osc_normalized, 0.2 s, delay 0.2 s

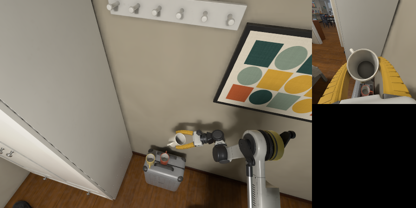R 617 -76 1047, 56 71 -42, 82 -52 22, 75. Camera 271 281 2002, 55 -32 -77, -49 -87 1

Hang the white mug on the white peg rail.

[0.155, 0.132, 0.299, 0.174, -0.130, -0.031, -0.14]
